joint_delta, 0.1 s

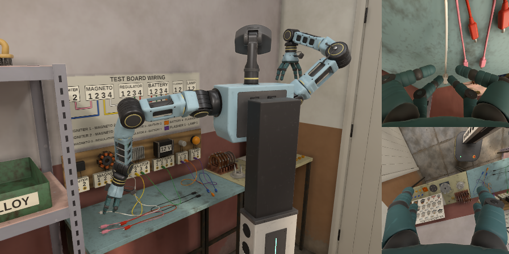R joints 32 140 -4 106 143 -108 -82, 266 -391 625, 0 0 -100, 0 100 0, 112, tips 19 -66 131, 19 66 131, -19 66 131, -19 -66 131. L joints 58 92 -117 93 48 -35 26, 248 606 52, 6 35 -94, -99 16 0, 29, tips 19 23 109, 19 -23 109, -19 -11 133, -19 11 133. Torso joints 852. Base. Camera -946 686 692, 90 -37 -22, -38 -93 -1

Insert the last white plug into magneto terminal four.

R500500500500500500500500 L508579543609456493339501t500501500i500499500m500517492r500482492 B500500500
